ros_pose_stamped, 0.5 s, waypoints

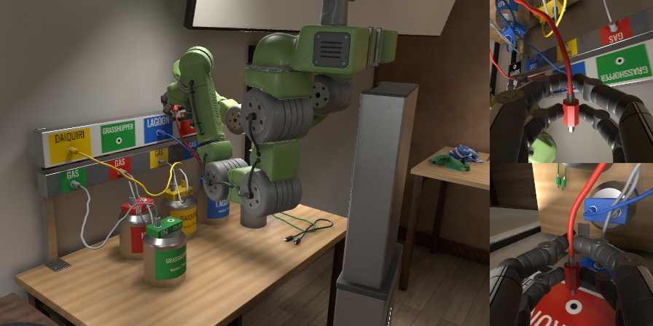R 621 -459 395, -9 -49 -87, 19 85 -49, 2, tips 18 -9 148, 18 9 148, -18 14 146, -18 -13 146. L 520 -95 515, 59 -50 -63, 70 71 8, 3, tips 18 7 147, 18 -11 148, -18 -14 146, -18 14 146. Base. Camera -244 1055 767, 40 -87 -28, -90 -43 4
right_pose: {position: {x: 0.6206, y: -0.4593, z: 0.3949}, orientation: {x: -0.103, y: -0.961, z: 0.255, w: 0.021}}
right_gripper: {position: 0.0025}
right_thumb: {thumb_x: 0.0183, thumb_y: -0.0094, thumb_z: 0.1480}
right_index: {index_x: 0.0184, index_y: 0.0091, index_z: 0.1476}
right_middle: {middle_x: -0.0184, middle_y: 0.0145, middle_z: 0.1461}
right_ring: {ring_x: -0.0184, ring_y: -0.0133, ring_z: 0.1463}
left_pose: {position: {x: 0.5199, y: -0.0952, z: 0.5149}, orientation: {x: 0.356, y: 0.830, z: -0.128, w: 0.410}}
left_gripper: {position: 0.0026}
left_thumb: {thumb_x: 0.0183, thumb_y: 0.0072, thumb_z: 0.1475}
left_index: {index_x: 0.0184, index_y: -0.0114, index_z: 0.1479}
left_middle: {middle_x: -0.0184, middle_y: -0.0137, middle_z: 0.1464}
left_ring: {ring_x: -0.0184, ring_y: 0.0140, ring_z: 0.1463}
base: {forward: 0.0000, left: 0.0000, turn_left: 0.000}

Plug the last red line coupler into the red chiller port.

right_pose: {position: {x: 0.6219, y: -0.4645, z: 0.3840}, orientation: {x: -0.101, y: -0.961, z: 0.257, w: 0.017}}
right_gripper: {position: 0.0000}
right_thumb: {thumb_x: 0.0183, thumb_y: 0.0114, thumb_z: 0.1372}
right_index: {index_x: 0.0184, index_y: -0.0178, index_z: 0.1329}
right_middle: {middle_x: -0.0184, middle_y: -0.0088, middle_z: 0.1353}
right_ring: {ring_x: -0.0184, ring_y: 0.0098, ring_z: 0.1353}
left_pose: {position: {x: 0.5206, y: -0.1001, z: 0.5210}, orientation: {x: 0.361, y: 0.827, z: -0.131, w: 0.412}}
left_gripper: {position: 0.0000}
left_thumb: {thumb_x: 0.0183, thumb_y: -0.0115, thumb_z: 0.1382}
left_index: {index_x: 0.0184, index_y: 0.0155, index_z: 0.1341}
left_middle: {middle_x: -0.0184, middle_y: 0.0102, middle_z: 0.1353}
left_ring: {ring_x: -0.0184, ring_y: -0.0093, ring_z: 0.1357}
base: {forward: 0.0001, left: -0.0002, turn_left: 0.000}
